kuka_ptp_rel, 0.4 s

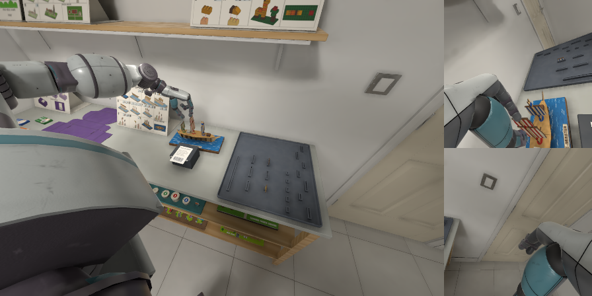R joints 109 56 -51 119 -108 102 -127, 647 -248 496, 0 0 -100, 100 0 0, 119, tips 21 -14 152, 30 130 154, 6 130 155. L joints 92 105 -83 93 133 -45 -58, 511 720 208, 11 -7 -99, -89 44 -13, 8, tips 21 -38 153, 23 -78 155, 8 -54 93. Torso joints 475. Base. Head 48 44. Camera 172 58 641, 49 53 -69, 74 -68 0

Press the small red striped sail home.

R: PTP_REL {A1 -0.23, A2 0.47, A3 0.17, A4 0.16, A5 0.17, A6 -0.28, A7 -0.15}
L: PTP_REL {A1 0.98, A2 -0.91, A3 3.03, A4 4.03, A5 -5.54, A6 -0.87, A7 7.16}
L: GRIP(14.9)
L: SET_thumb({thumb_x 0.0, thumb_y 2.1, thumb_z 0.0})
L: SET_index({index_x 0.0, index_y -3.7, index_z -0.2})
